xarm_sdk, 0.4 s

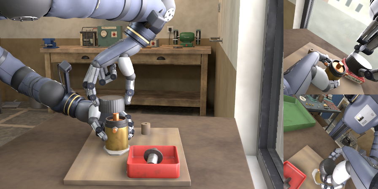R 534 -133 138, 0 1 -100, -99 11 1, 50, tips 15 13 124, 23 78 126, 7 78 126, -10 43 56, -22 42 51. L 552 -98 47, 25 -86 -44, -96 -28 0, 44, tips 15 -13 124, 24 -71 125, 5 -72 126, -10 -43 56, -22 -42 51. Base. Camera 455 -841 294, 20 96 -20, 98 -21 -1
right.set_servo_cartesian([534.4, -133.0, 138.3, 179.7, 0.4, -96.3])
right.set_gripper_position(442)
right.move_thumb(15.1, 13.0, 124.4)
right.move_index(23.4, 78.0, 125.5)
right.move_middle(6.6, 77.7, 125.6)
right.move_ring(-9.9, 42.7, 55.9)
right.move_little(-21.8, 41.8, 50.9)
left.set_servo_cartesian([551.9, -98.3, 47.2, 179.9, -63.9, -73.8])
left.set_gripper_position(390)
left.move_thumb(14.8, -12.9, 124.1)
left.move_index(23.9, -71.4, 125.4)
left.move_middle(5.3, -72.4, 126.0)
left.move_ring(-9.9, -43.0, 56.2)
left.move_little(-21.9, -41.8, 50.8)
base.move(0.0, 0.0, 0.0)

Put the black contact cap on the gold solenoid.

right.set_servo_cartesian([548.7, -105.7, 128.3, 179.8, -0.1, -80.4])
right.set_gripper_position(309)
right.move_thumb(16.2, 34.1, 121.2)
right.move_index(22.4, 67.8, 124.3)
right.move_middle(6.4, 66.6, 123.1)
right.move_ring(-10.0, 43.0, 55.8)
right.move_little(-21.1, 41.0, 51.5)
left.set_servo_cartesian([552.1, -98.2, 47.1, 179.4, -63.9, -73.3])
left.set_gripper_position(260)
left.move_thumb(17.5, -47.7, 115.2)
left.move_index(22.7, -57.1, 122.2)
left.move_middle(4.8, -56.1, 119.9)
left.move_ring(-10.1, -42.4, 56.0)
left.move_little(-21.3, -41.4, 51.1)
